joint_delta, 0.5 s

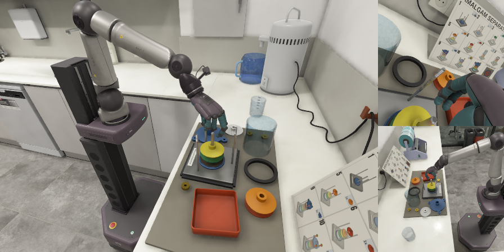R joints 36 16 30 99 -30 32 32, 576 -105 176, 3 -1 -100, 93 -37 3, 39, tips 15 20 124, 24 74 126, 6 74 125, -10 41 66, -21 40 59. Torso joints 726. Base. Camera 689 -626 567, -29 76 -57, 94 33 -5

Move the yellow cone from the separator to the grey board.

R453550448551384415618500t500500500i500500500m500500500r500500500l499500499 B500500500
